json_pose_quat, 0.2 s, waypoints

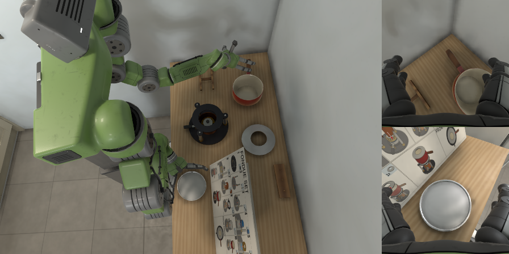R 174 -244 830, 31 -71 -63, -92 -40 0, 126, tips 18 -101 127, 18 101 130, -18 102 129, -18 -102 129. L 572 283 950, 57 42 -71, 59 -81 -1, 126, tips 19 88 138, 18 -88 138, -18 -88 138, -18 88 138. Base. Camera 258 -498 2040, -1 40 -91, 96 -24 -11
{"right": {"position": [0.174, -0.244, 0.830], "rotation": [0.237, 0.755, -0.493, 0.360], "gripper": 0.126, "thumb": [0.018, -0.101, 0.127], "index": [0.018, 0.101, 0.130], "middle": [-0.018, 0.102, 0.129], "ring": [-0.018, -0.102, 0.129]}, "left": {"position": [0.572, 0.283, 0.950], "rotation": [0.121, -0.879, -0.285, -0.362], "gripper": 0.126, "thumb": [0.019, 0.088, 0.138], "index": [0.018, -0.088, 0.138], "middle": [-0.018, -0.088, 0.138], "ring": [-0.018, 0.088, 0.138]}, "base": [0.000, 0.000, 0.000]}

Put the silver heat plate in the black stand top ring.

{"right": {"position": [0.176, -0.248, 0.822], "rotation": [0.236, 0.756, -0.494, 0.360], "thumb": [0.018, -0.092, 0.135], "index": [0.018, 0.091, 0.136], "middle": [-0.018, 0.093, 0.135], "ring": [-0.018, -0.093, 0.135]}, "left": {"position": [0.571, 0.283, 0.950], "thumb": [0.019, 0.087, 0.138], "ring": [-0.018, 0.088, 0.137]}}
